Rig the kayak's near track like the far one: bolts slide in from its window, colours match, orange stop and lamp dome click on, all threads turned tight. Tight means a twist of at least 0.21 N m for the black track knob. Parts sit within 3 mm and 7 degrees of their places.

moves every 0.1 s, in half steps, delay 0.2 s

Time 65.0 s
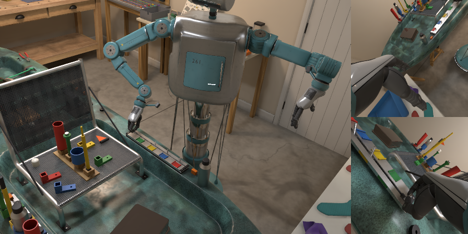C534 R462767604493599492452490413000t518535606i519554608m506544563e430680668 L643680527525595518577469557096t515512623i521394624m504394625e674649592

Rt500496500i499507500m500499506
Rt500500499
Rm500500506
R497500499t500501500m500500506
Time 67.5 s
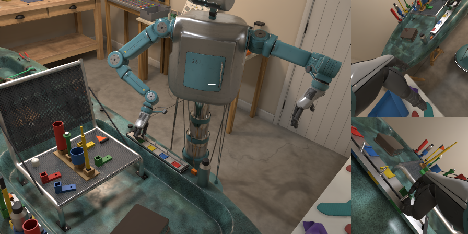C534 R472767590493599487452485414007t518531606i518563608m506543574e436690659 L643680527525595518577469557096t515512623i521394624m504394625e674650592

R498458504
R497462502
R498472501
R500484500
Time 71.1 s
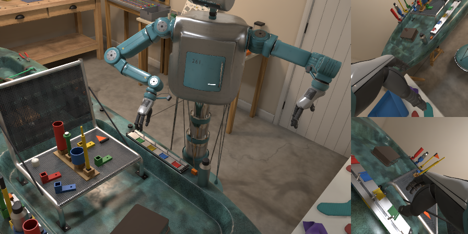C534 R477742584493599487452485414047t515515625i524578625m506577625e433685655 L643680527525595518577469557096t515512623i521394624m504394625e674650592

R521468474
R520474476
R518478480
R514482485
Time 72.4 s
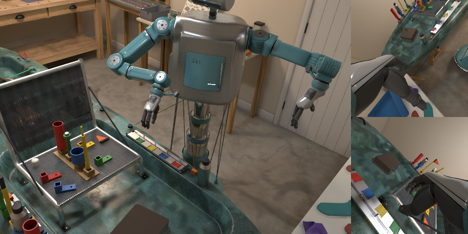C534 R485731574493599486452485413044t515517625i524576625m506576625e437688640 L643680528524595518576470557096t515512623i521394624m504394625e673649594

R495504496 B532459546
B535456549
B534457548
B530462544
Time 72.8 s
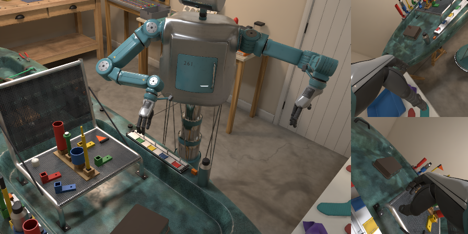C534 R478732559494599486462484409044t515517625i524576625m506576625e425689622 L641680530522595521570470565096t515512623i521394624m504394625e664649598

B524470535
B516480523
B507491510
hold
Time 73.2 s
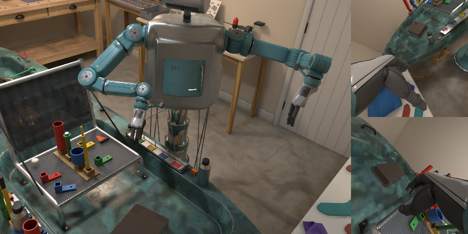C534 R472732538496599485475485404044t515517625i524576625m506576625e410689592 L637680532519595524560469574096t515512623i521394624m504394625e651649604

hold
hold
hold
hold
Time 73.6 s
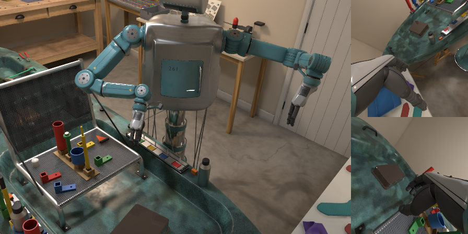C534 R473731538496599485476484404044t515517625i524576625m506576625e410689592 L638680533519595524559470575096t515512623i521394624m504394625e650649604

hold
hold
R495486493502504499500
R486470484502510499500
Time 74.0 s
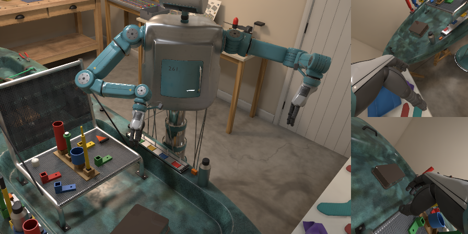C534 R473732538496599485476484404044t515517625i524576625m506576625e410689592 L638680533519595524559469575096t515512623i521394624m504394625e650649604

R469458466502514499500
R452456449503518497500
R433462437503518497500
R422468434503518497500
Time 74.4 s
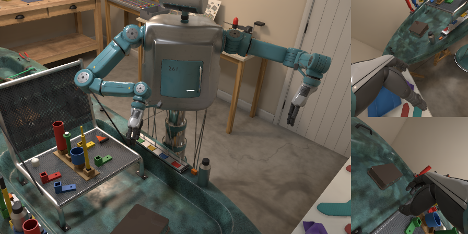C534 R469726534496599486470486406044t515517625i524576625m506576625e410686590 L638680533519595524559469575096t515512623i521394624m504394625e650649604

R413476435503518497500
R410484438503516497500e473462503
R406490444504516499500
R402496450501516497500
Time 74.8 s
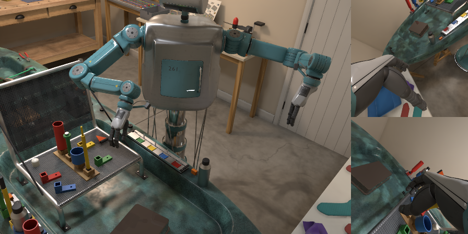C534 R451719519497599490456490411044t515517625i524576625m506576625e403677589 L638680533519595524559469575096t515512623i521394624m504394625e650650604

R398504457501516497500
R396510464501516497500
R396516471501516497500
R394520476501516497500
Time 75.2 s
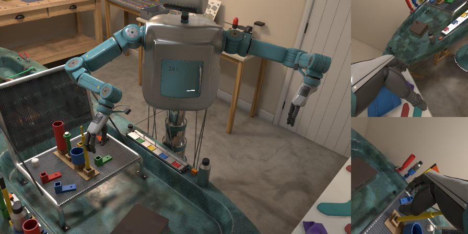C534 R429719508498600493445493417044t515517625i524576625m506576625e399673592 L638680533519595524559470575096t515512623i521394624m504394625e650650604

R395526484501516497500
R397532490501516497500e491488510
R399540497501516497500
R401546503501516497500
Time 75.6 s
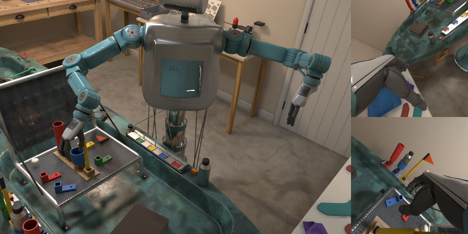C534 R409723504500600494436495423044t515517625i524576625m506576625e397671594 L638680533519595524559470575096t515512623i521394624m504394625e650650604

R405556508501516497500
R413562512501516497500
R427570515501518497500
R446572515501516497500
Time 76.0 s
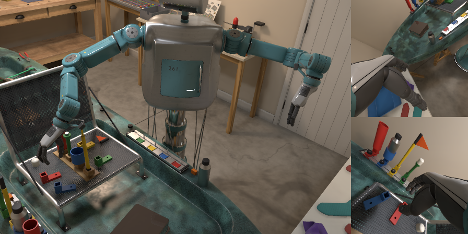C534 R388733504502600496428498431044t515517625i524576625m506576625e397671596 L638680533519595524559469575096t515512623i521394624m504394625e650649604

R469562509501512497500
R486544503500510500500
R496524501500506500500
hold
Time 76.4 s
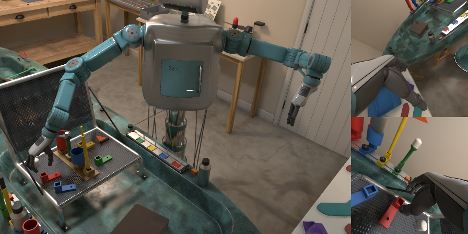C534 R376748507504600497420501440044t515517625i524576625m506576625e401677593 L638680533519595524559469575096t515512623i521394624m504394625e650649604

hold
hold
hold
hold
hold
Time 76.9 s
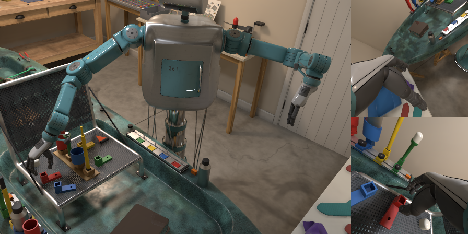C534 R375750507504600497419501442044t515517625i524576625m506576625e402678593 L638680533519595524559469575096t515512623i521394624m504394625e650649604

R499510498
R499522498500498500500
R501530497
R500530500
R499532503m500502500
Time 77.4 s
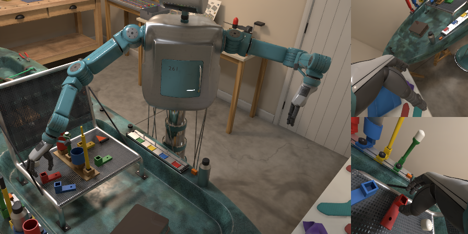C534 R376753507504600496419501441043t515517625i524576625m506574625e403679591 L638680533519595524559470575096t515512623i521394624m504394625e650649604

R497534503t500503500i500497500m500499501
Rt500505500i500495500m500498501
Rt500505500i500495500m500499502
R492510503t500505500i500495500m500498502
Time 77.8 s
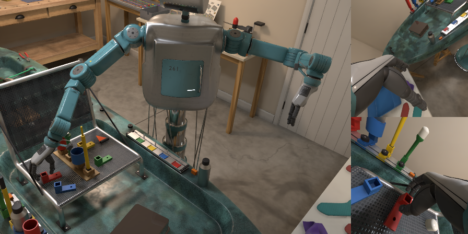C534 R376757507503600496420500441037t515518625i524575625m506567624e405681590 L638680533519595524559470575096t515512623i521394624m504394625e650649604

Rt500505500i500495500m500498501
Rt500502500i500495500
Rt500500499i500495500m500502501
Ri500495500
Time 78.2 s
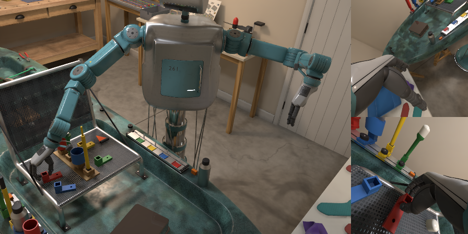C534 R376758507503600496420500441027t515523625i524567625m507562625e406682590 L638680533519595524559470575096t515512623i521394624m504394625e650649604

Ri500495500
Rt500501500i500494500
Rt500501500i500494500
Rt500505500i500499499m500499500
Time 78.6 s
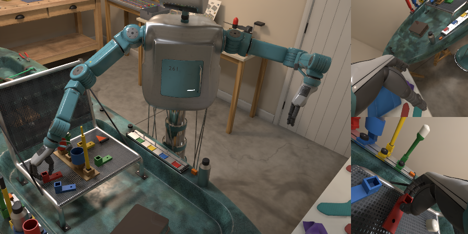C534 R376758507503600496420500441025t515521624i524561626m507562625e406682590 L638680533519595524559470575096t515512623i521394624m504394625e650649604

Rt501511498i499498498m499496498
Rt501516497i498495498m499494498
R498502501i499494498
R496488501t501515497i499492498m500494498
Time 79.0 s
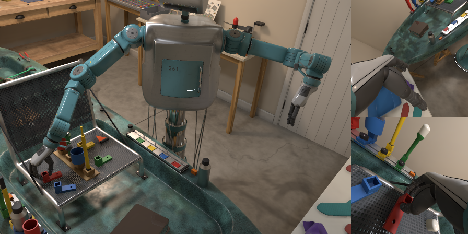C534 R376758507503600496420500441023t515523624i524561625m506560625e406682590 L638680533519595524559470575096t515512623i521394624m504394625e650649604

R496474501
R498466501t501513497i499494498m500495498
R501466502t501511498i499495498m499496498
R501478502
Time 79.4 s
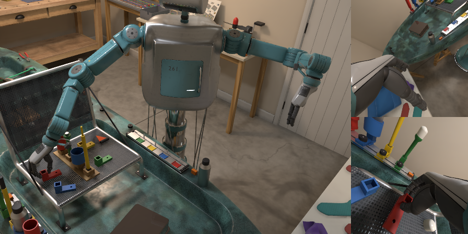C534 R375754507504600497419501441022t515523624i524561625m507561625e403680591 L637680533519595524559469575096t515512623i521394624m504394625e650649604

R500492500
hold
hold
R504484499
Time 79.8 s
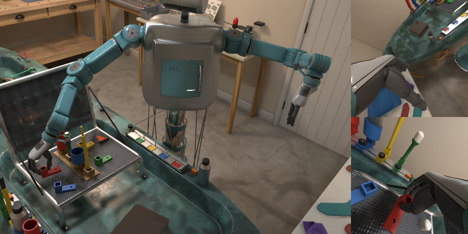C534 R375751507504600497419501441023t515523624i524561625m506561625e402678592 L638680533519595524559469575096t515512623i521394624m504394625e650649604

R509466497e484480503
R522448490501498502500
R540438482501496502500
R563436476502496499500
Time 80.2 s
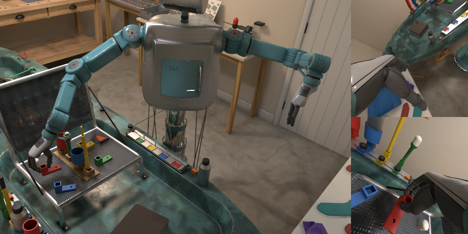C534 R377746507504600497419501441023t515523624i524561625m506561625e401676593 L638680533519595524559469575096t515512623i521394624m504394625e650649604

R579442472502496499500
R590452473502496499500t501512497i499494498m500495498
R595462475500496500500t501514497i499493498m500494498
R599470480501496502500t501515497
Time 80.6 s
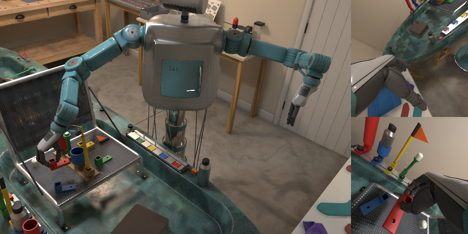C534 R391733501503600497421501438023t515523624i524561625m506561625e400673591 L638680533519595524559469575096t515512623i521394624m504394625e650650604

R603476485501496502500
R604480489502496499500e530506466
R606484492502496499500e532506465
R606488499t500510498i499494499m500495498
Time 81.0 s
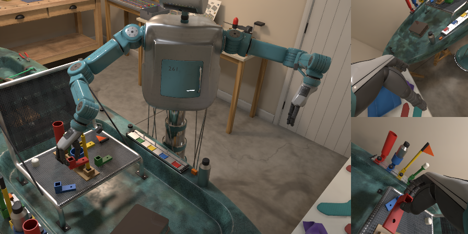C534 R415727497502600498423500436022t515524624i524561625m506561625e407675583 L638680533519595524559469575096t515512623i521394624m504394625e650650604

R605492503501496502500
R605494508
R606496511502496499500
R604500518502496499500
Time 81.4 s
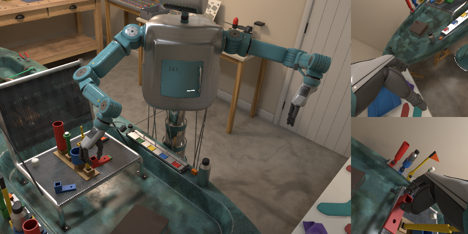C534 R435725497501600498425500434023t515523624i524561626m507561625e413678578 L638680533519595524559469575096t515512623i521394624m504394625e650650604

R604504523e549514476
R603508527501498502500
R600508531501496502500
R597512536502496499500
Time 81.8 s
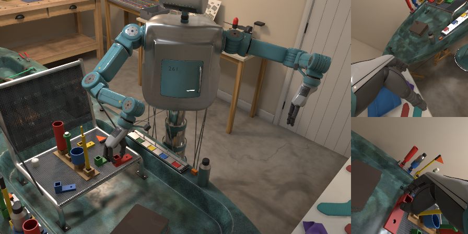C534 R460725502501600499426500432023t515523624i524561626m507561625e426683571 L638680533519595524559469575096t515512623i521394624m504394625e650649604

R597514540502496499500
R594518545502496499500e556520491
R591522548500496500500e556520495
R588526552500496500500e558524501
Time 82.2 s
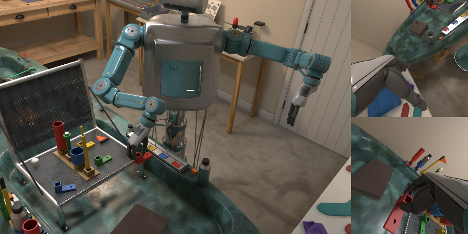C534 R479728510501600500428500430023t515523624i524561626m507561625e436687570 L638680533519595524559469575096t515512623i521394624m504394625e650649604

R585530555501496502500e560526507
R578538557503496501500e557528512
R573546557502496499500e553528517
R561556553502496499500
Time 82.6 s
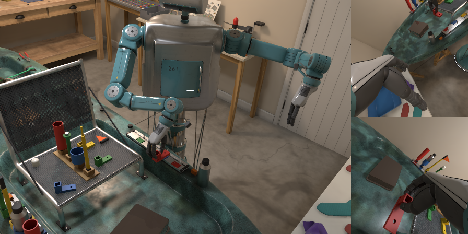C534 R498734521500600500430500428023t515523624i524561626m507561625e448692570 L638680533519595524559469575096t515512623i521394624m504394625e650650604

R545558544500496500500
R526552527
R513540512500498500500t502511498
R504522505
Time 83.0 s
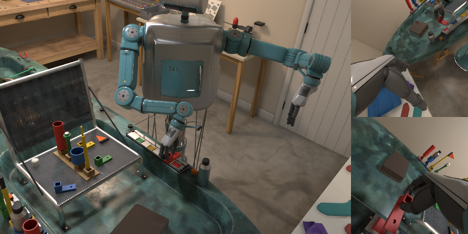C534 R510746532500600500432500427023t515523624i524561626m507561625e459699575 L638680533519595524559469575096t515512623i521394624m504394625e650649604

hold
hold
hold
hold
hold
